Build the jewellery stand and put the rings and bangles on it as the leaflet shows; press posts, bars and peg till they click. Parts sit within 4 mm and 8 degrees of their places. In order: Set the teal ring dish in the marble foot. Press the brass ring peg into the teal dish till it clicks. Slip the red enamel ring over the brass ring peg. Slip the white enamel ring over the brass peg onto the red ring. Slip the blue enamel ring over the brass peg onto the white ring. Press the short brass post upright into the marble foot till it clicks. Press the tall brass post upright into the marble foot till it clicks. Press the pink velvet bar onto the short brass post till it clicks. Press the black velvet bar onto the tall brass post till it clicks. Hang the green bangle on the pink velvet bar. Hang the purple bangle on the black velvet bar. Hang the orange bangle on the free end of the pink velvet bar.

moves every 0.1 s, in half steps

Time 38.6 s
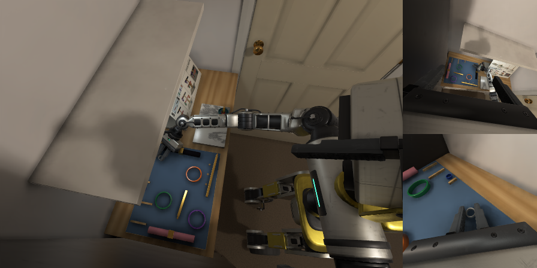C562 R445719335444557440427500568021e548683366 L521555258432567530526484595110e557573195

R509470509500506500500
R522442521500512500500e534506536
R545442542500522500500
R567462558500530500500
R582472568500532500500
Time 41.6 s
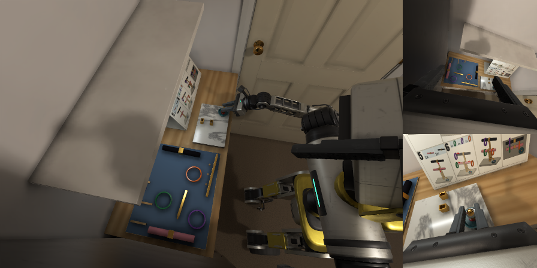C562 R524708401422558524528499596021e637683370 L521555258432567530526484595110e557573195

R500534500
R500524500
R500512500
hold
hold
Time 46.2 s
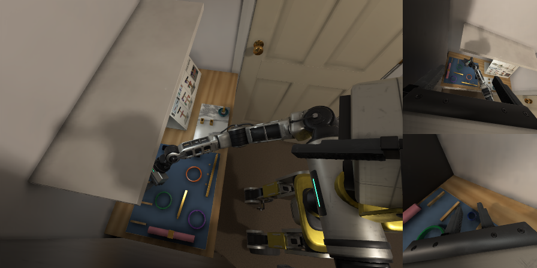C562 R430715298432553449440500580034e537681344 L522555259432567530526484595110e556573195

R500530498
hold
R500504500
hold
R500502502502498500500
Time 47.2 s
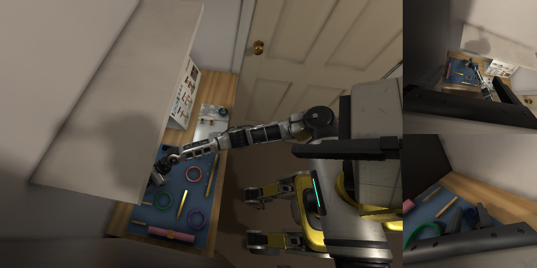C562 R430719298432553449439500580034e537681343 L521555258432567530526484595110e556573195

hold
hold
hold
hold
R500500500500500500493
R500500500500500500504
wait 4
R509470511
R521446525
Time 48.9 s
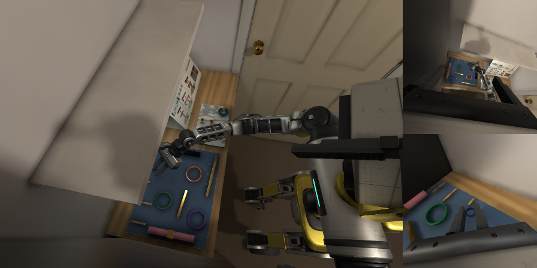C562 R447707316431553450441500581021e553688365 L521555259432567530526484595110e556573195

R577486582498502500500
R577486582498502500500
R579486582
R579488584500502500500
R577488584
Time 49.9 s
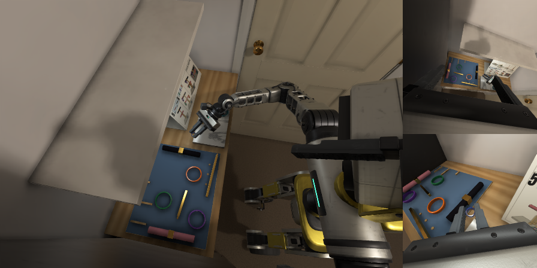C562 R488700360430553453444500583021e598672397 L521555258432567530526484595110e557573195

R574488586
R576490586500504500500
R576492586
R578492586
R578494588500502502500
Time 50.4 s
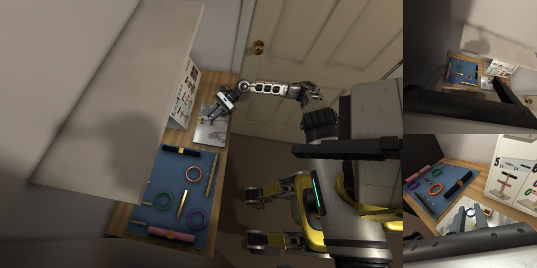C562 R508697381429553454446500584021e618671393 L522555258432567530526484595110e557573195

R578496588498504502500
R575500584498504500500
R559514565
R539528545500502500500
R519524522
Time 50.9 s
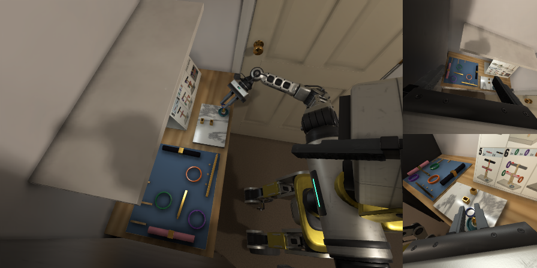C562 R524699399428553455447500585021e626673388 L522555259432567530526484595110e557573195

hold
R500502502
hold
hold
R500508500
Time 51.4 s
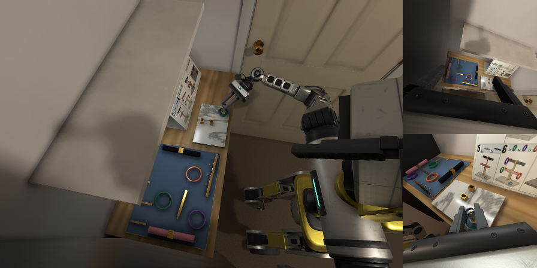C562 R525701400428553455448500585021e626674387 L521555259432567530526484595110e557573195

R498516500502500498500
R498524500
R500530500
R500534500
R500532502
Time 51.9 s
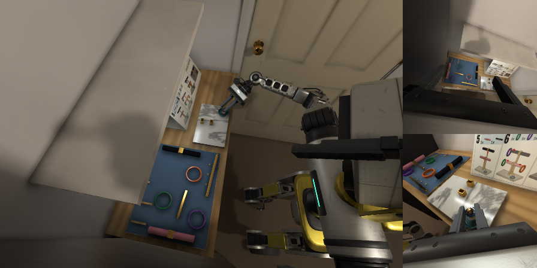C562 R524708400428554456448500585021e626675387 L522555259432567530526484595110e557573195

R500526500
R500520500
R500510500
hold
hold
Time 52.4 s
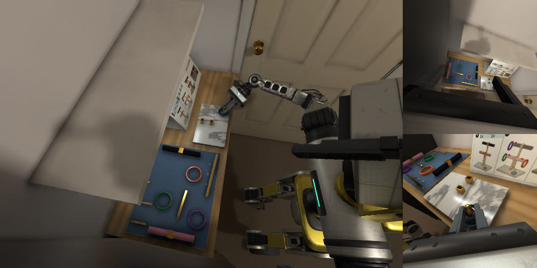C562 R524712400428554456448500585021e625677386 L521555258432567530526484595110e557573195

R500500500500500500510
R500500500500500500508
hold
R500500500
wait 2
Re497510494
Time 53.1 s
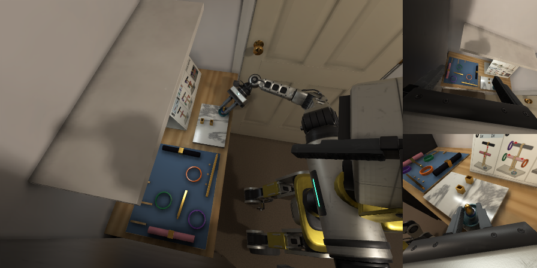C562 R525712400428554456448500585029e625677386 L521555258432567530526484595110e557573195

Re490530481
Re482544470
Re476548467
Re472546466
Re477534475
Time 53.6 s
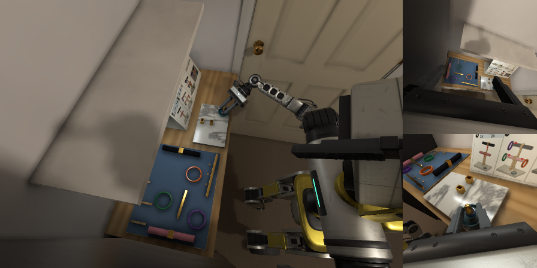C562 R525712400428554456448500585029e620687379 L522555259432567530526484595110e557573195

hold
hold
R500496500
R503472494502498498500
R504450484507496495500
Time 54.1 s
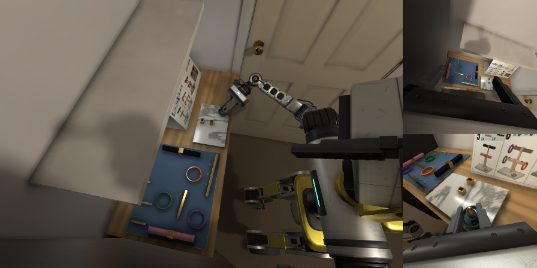C562 R525708399429555456447499585029e619688378 L521555259432567530526484595110e556573195

R490456452513492490500
R473476422518488486500
R463488407520486484500
R461494405522486483500e474486529
R459496402522486483500
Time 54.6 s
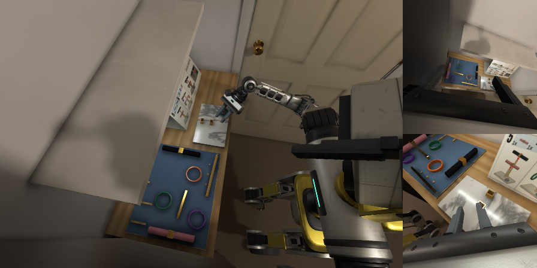C562 R517703378442572460437493578029e618684384 L522555258432567530526484595110e557573195

R459498402522486485500
R461498405520486484500
R461498407520488484500
R462500413520488484500e398476530
R466502417520488484500e389502503
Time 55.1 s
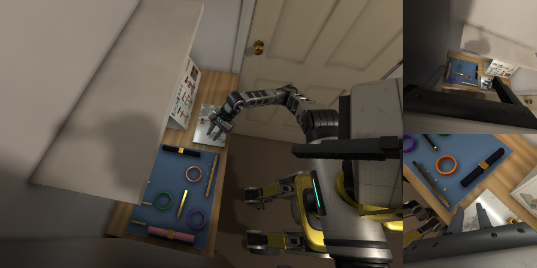C562 R507703353458586470427488568029e597676395 L521555258432567530526484595110e557573195

R464500415518488484500e378524475
R460500411520488484500e369532452
R459500406520486484500
R459500404520486482500
R459498404522486483500e373484434
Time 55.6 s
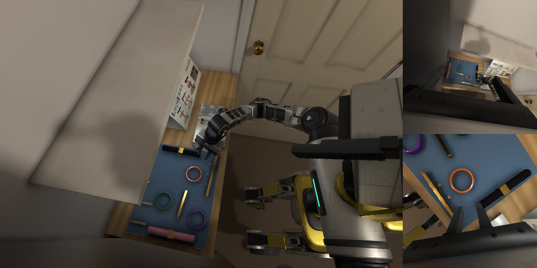C562 R497703329475595483418489557029e564682382 L522555259432567530526484595110e557573195

R459498406522486485500e378458441
R461500409522486485500e386444440
R461502407520486482500e394436429
R459500406520486482500e403430416
R461502409520486484500e415426405
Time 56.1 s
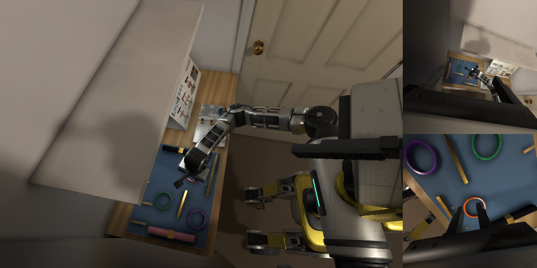C562 R486703304492600501410492543029e534667363 L521555259432567530526484595110e557573195

R461502409522486485500e431436389
R458504410522486485500
R462506417518488486500
R468510428516490488500
R471512438513490490500
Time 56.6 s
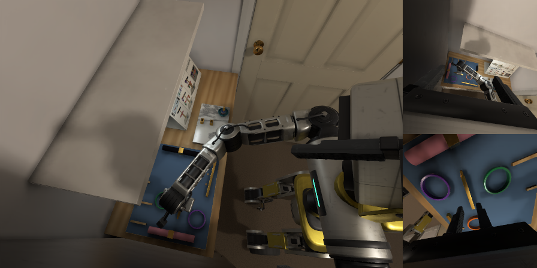C562 R476705283504598519405497533029e522654330 L521555259432567530526484595110e557573195

R481528457511492491500
R490546481509494493500
R498540498504496497500
R500518500
hold
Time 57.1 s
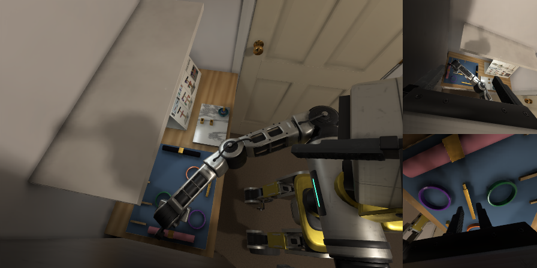C562 R475711279507597525404500529029e524653314 L521555259432567530526484595110e557573195

hold
R500524500500500500497
R500544502
R502546502
R500532500
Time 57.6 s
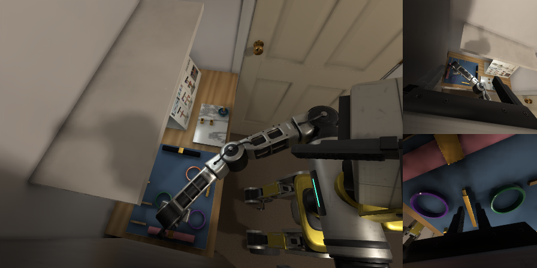C562 R475719279507597525404500529026e525655312 L521555258432567530526484595110e557573195

R500516500
hold
R500500500
hold
R500500500500500500474
hold
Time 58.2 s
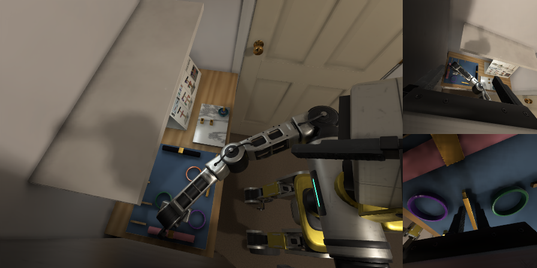C562 R475720279507597525404500529024e526656311 L521555259432567530526484595110e557573195

hold
hold
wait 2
R500466500
R500434500496500500500
R503424512488500503500
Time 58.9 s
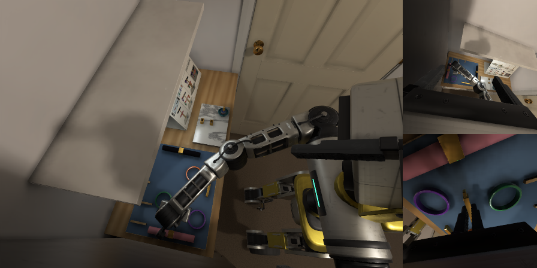C562 R475716279507597525404499529009e524654314 L521555258432567530526484595110e557573195

R509432525479498504500
R513436540473498505500
R519442559469500506500e508520632
R527450576465500508500
R530456586463498508500
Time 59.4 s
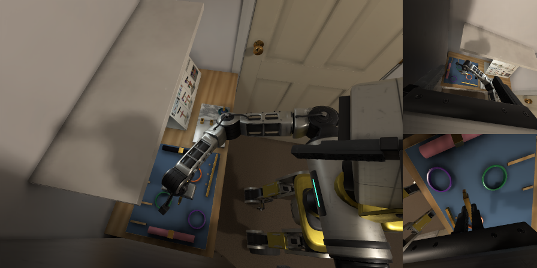C562 R479697292500600499404501527009e524656347 L521555258432567530526484595110e557573195

R530462588463498508500
R530466588465498508500
R530470588465498508500
R531472590463496508500
R531476592463496508500
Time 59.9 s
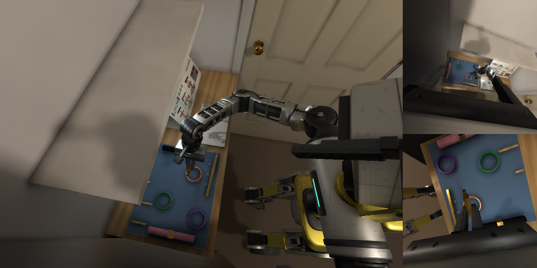C562 R487688315493594466403502525009e542661379 L521555258432567530526484595110e557573195

R531480592465498508500
R531484592465498508500
R531486592463498508500
R531490594463498508500
R531496596465498508500
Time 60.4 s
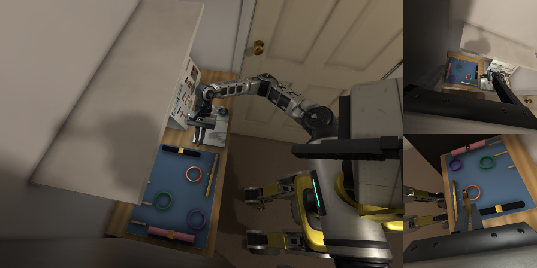C562 R494684338488579440403502523009e568659398 L521555259432567530526484595110e557573195

R531500594465498510500
R533504595465498510500
R533506595465498508500
R533508595463498508500
R533512595463496510500
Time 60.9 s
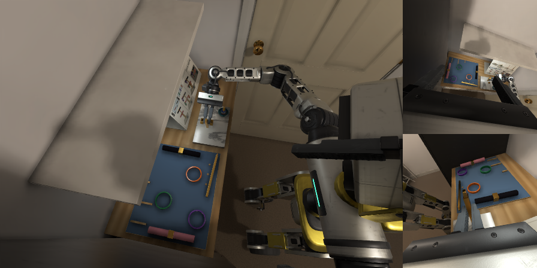C562 R503685366483551416402502521009e584655404 L522555258432567530526484595110e557573195

R533516595465496510500
R529526580467496508500
R518540549475498505500
R508544519484498502500
R502528502
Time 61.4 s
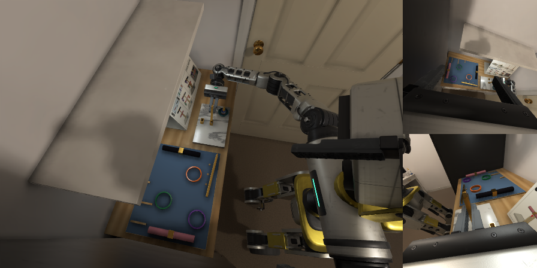C562 R509691383481528406402500520009e581663400 L521555259432567530526484595110e557573195

hold
hold
hold
hold
R500502498500500502500
R502506498
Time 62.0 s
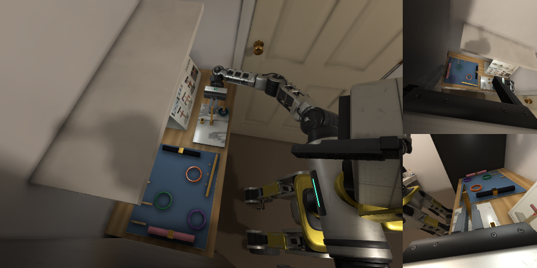C562 R509694383482526405402501519009e580664400 L521555259432567530526484595110e557573195

R502510498
R500512500
R500512500
R500512500
R500514500
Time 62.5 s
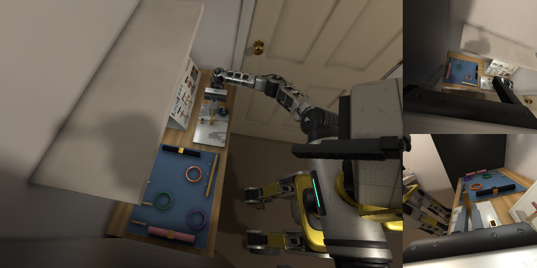C562 R510697383482526405402500519009e580666399 L522555259432567530526484595110e557573195

R500512500
R500512500
R500512500
R500512500
R500510500
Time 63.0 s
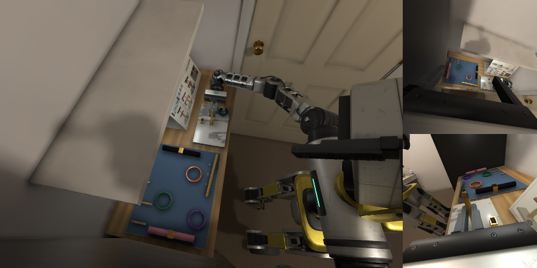C562 R510700383482526405402500519009e578667398 L521555259432567530526484595110e557573195

R500510500
R500514500
R500518500
R498524498
R498528498
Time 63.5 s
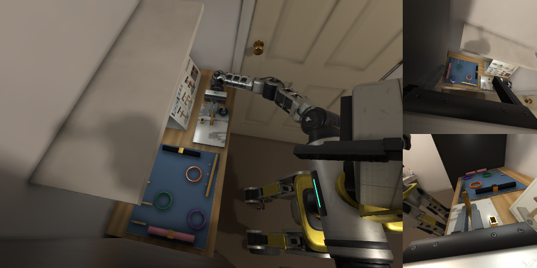C562 R510700383482524405402499519009e577668397 L522555258432567530526484595110e557573195

R500532498
R498538498504500497500
R500540498
R500546498
R500550498
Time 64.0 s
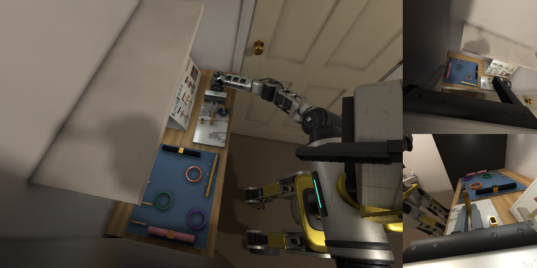C562 R510701383482522404402499518010e575669396 L522555258432567530526484595110e556573195

R498502504500500500500
hold
R498488504500500502500
hold
hold
